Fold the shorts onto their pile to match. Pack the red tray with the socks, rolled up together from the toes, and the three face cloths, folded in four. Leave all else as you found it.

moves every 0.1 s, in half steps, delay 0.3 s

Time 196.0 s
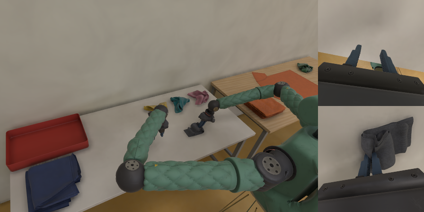C540 R609791538469594486413466463007e746700557 L523753472500600500587500549050e495672351

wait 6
R498488496504498492500
R496476494508496484500
R494470494511496478500
R496472494511498476500
R494470494511496478500
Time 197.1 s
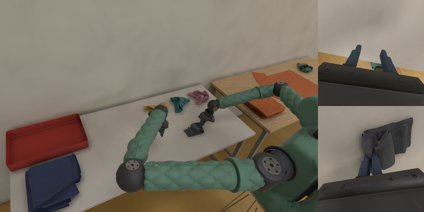C540 R608790537472595488413469462007e745700557 L523753472500600500587500549050e495673351

R492472494511496478500
R492474492513496476500
R490476490513496474500e418466496
R488476490513496474500e412466492
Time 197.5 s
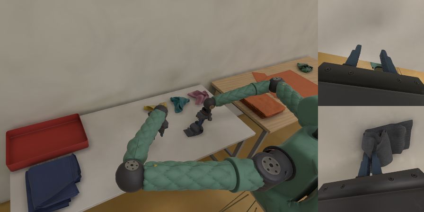C540 R607784536487599494410486458007e735692559 L523754472500600500587500549050e495673350

R486476490513496474500e412470490 Le498504512
R486478488513496474500e410478486
R484482488513496474500e412482484
R482482488515498476500
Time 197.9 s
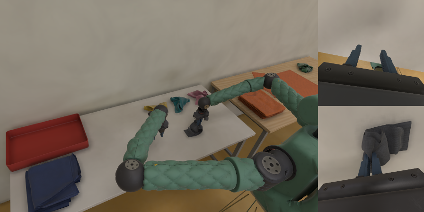C540 R604780535505600503411506456007e721684558 L523753472500600500587500549050e495672351

R486492488515498476500
R484492488513496476500
R484496488513496474500
R482498488515498474500
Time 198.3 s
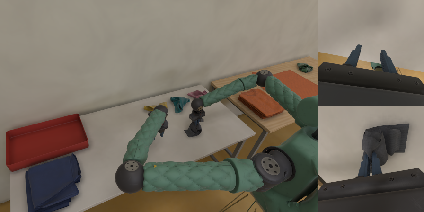C540 R600777532523597512414526455007e705678555 L523754472500600500587500549050e495673350

R480496487515498476500
R482498486513498476500
R482498486513498478500e419504462
R482498486515498478500e417502458
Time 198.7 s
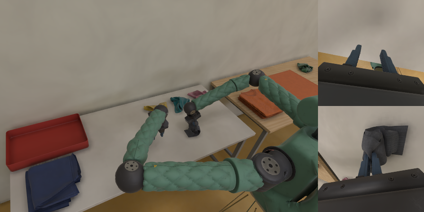C540 R596777530539589522422545457007e688676550 L523753472500600500587500549050e495673351

R482498488515496478500
R482504486513498478500
R482506488513498480500
R482510488510498482500
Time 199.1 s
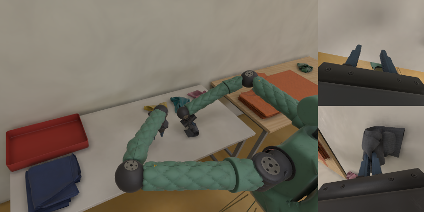C540 R592777527552580530431561461007e674675544 L523753472500600500587500549050e495673351

R482512488510498482500
R482516488510498482500
R484518488510498484500
R492512492
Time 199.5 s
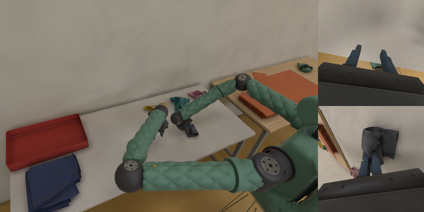C540 R588779525562569537441573465007e661677536 L523754472500600500587500549050e495673351

hold
R504496500502500500500
hold
hold
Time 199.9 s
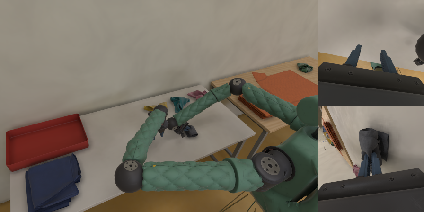C540 R584782523568561541448579469007e652682530 L522754472500600500587500549050e495673351

hold
hold
R502498500
hold
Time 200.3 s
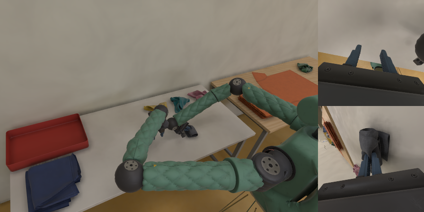C540 R585782523568560541448580469007e652682529 L523753472500600500587500549050e495673351

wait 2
R498500496
R492502492500500498500
R490502492
R490502492502502498500
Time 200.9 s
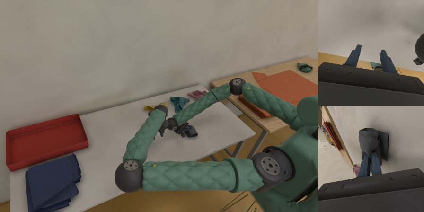C540 R584783523568560541448580469007e652682529 L523753472500600500587500549050e495673351

R492502492502502498500
R490504492502502498500
R490502492
R492502492502500498500
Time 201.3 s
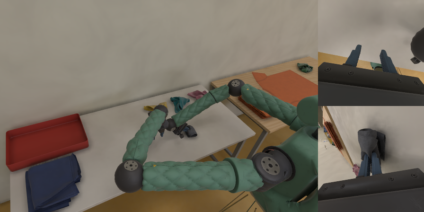C540 R582783522569559541449580470007e649684527 L523754472500600500587500549050e495673351

R496500496e479514479
R500498498e482510484
hold
hold
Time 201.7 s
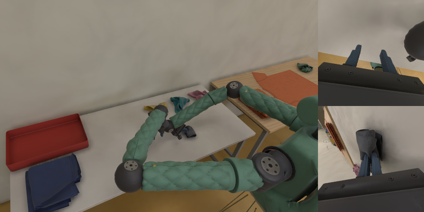C540 R580785520570558541450582471007e646686525 L523753472500600500587500549050e495673351

hold
R502496498500500500505
R502494498500500500511
hold
R502494498
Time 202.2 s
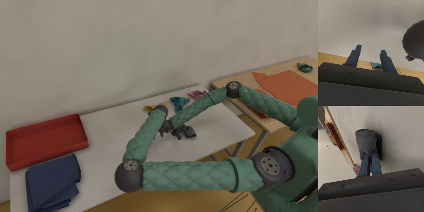C540 R579785520570557542450582471007e646686524 L523753472500600500587500549050e495672351

R498494496
R492492494498500502500
R484494488498500504500
R480494485498500506503
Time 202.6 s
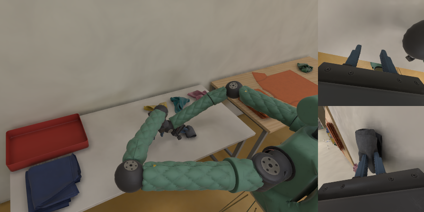C540 R579784520571557542450582471018e645685524 L523754472500600500587500549050e495672351

R480494485498500506500
R484492490496500508505
R490490492494500510500
R496484496492500514504
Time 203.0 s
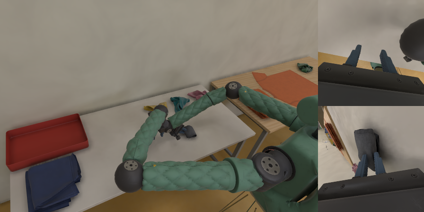C540 R576784518569560541449580470018e644686523 L523753472500600500587500549050e495672351

R500478498487500520500e518490518
R502472498485500526506e531480529
R504468500483500528500
R504466500481500530505
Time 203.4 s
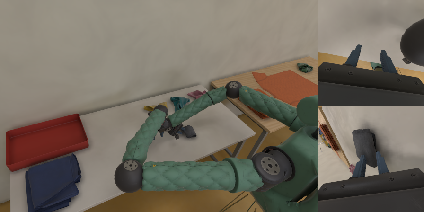C540 R573782516565566538443575467027e646685524 L523754472500600500587500549050e495672351

R504468500481502532500
R506472500481502532506
R510476502481500532500
R514478506481500532506
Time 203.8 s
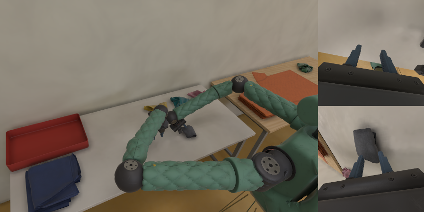C540 R573776516550581530430558459038e656679533 L523753472500600500587500549050e495672351

R518480510481500532500e575510542
R522482511481500532506e579510540
R526482513481500530500
R530480515481500530505
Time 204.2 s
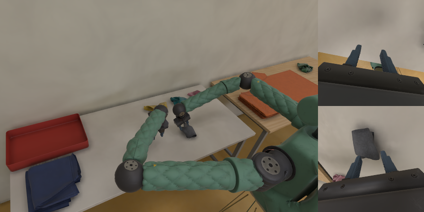C540 R574771517530594518419535453050e672678543 L523753472500600500587500549050e495672351

R534482517485500526500
R536482519487500522505
R540484519490500516500
R543486523492500514504
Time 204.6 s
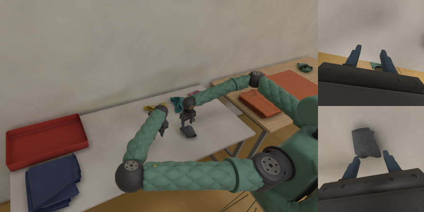C540 R579768520509599505414510450061e691679552 L523753472500600500587500549050e495673351

R549488527494500510500
R549488527496500508500e560504512
R536490519 Le498500512
Re504508500
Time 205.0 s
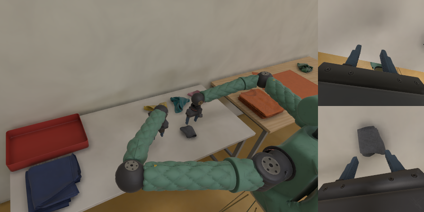C540 R586765524496600498414495450070e709682556 L523753472500600500587500549050e495673351

hold
hold
R522488517500512500500 L522496517500500500508
R541482533500522498500 L545498531500498500515
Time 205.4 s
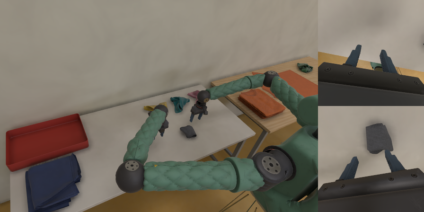C540 R593763528492600496414491450070e718681558 L523753472500600500587500549050e495672350

R553478543500528498500e542488505 L559498540
R551480539500528498500e536490505 L557500539500498500507e496492570
R549480539500528496500e536490503 L555500537500498500500e498490572
R547478539500528496500e536494499 L553500537500498500507e498494570
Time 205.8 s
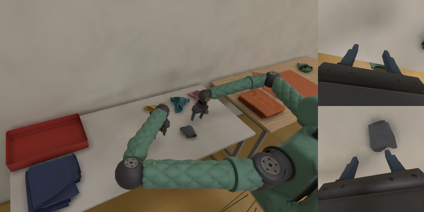C540 R597762531493600497410492457070e723681558 L527754475500600500587500549065e494673355

R547478539500526496500e536494503 L553500537e500498570
R549480537500526496500e536494501 L553500537500498500507e502498572
R551480539500528498500e538492499 L555500539e504498576
R549480539500528498500 L555500539500498500507e506500574
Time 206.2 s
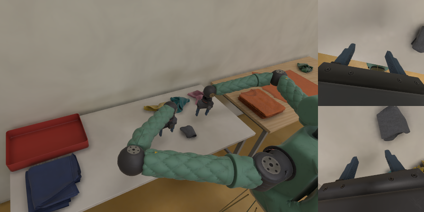C540 R607759540494600498403494476070e733678559 L538754483500600500586500551079e494671368

R551478541500528496500 L557500539502498500500e508502574
R549478539500526496500 L555500537502498500507e510502572
R549480539500526496500 L553500535500498500500
R549480539500528496500 L555502537500498500500
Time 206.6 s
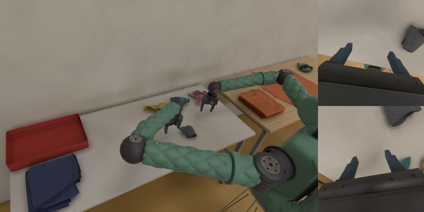C540 R617755548496600499400496496070e743675559 L549755491500600500586500552093e495670381

R549478539502528498500 L557512541
R547480539502528498500e530490497 L559522546500500500503e522512589
R535484535500530498500 L561526546e526512593
R525486533500532498500 L563526546e528518591
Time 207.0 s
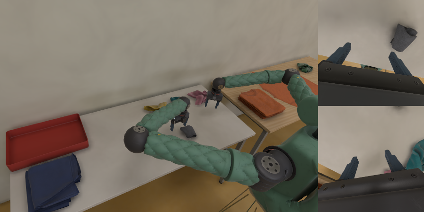C540 R627751557499600499401499515070e752673558 L560756499500600500585500553100e497670394

R519490529500532500500 L563528546e530522589
R517486528500534500500 L561526546e530520583
R517486528500534500500 L563526546e536522587
R517490528500534500500 L557528541502500500503e536526579
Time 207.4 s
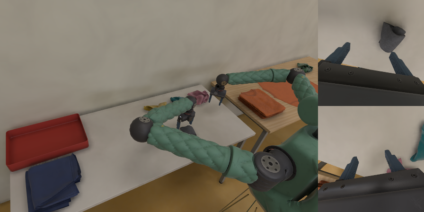C540 R634748565500600500407500536070e759671557 L572762509500600499585501553103e501672410

R515486528500534500500 L537528527
R517490526500534500500 L514534506
R513482528500532500500 L500530498
R513486526500530500500 L498530496
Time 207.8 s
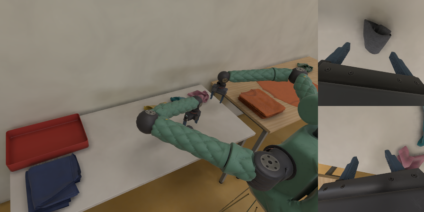C540 R637746571499600500418499558070e762669556 L585768519500600500585500553103e508674426

R508492514500520500500 L498518496
L500506498
hold
R500496498
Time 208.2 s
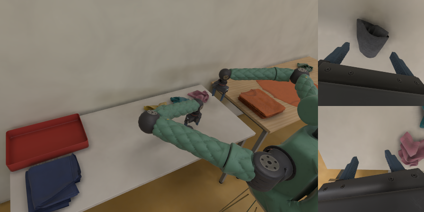C540 R641744577499600499434500575070e765670556 L586775520500600500585500553106e509679428

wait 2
L498498496
R498494496
L498498496
hold
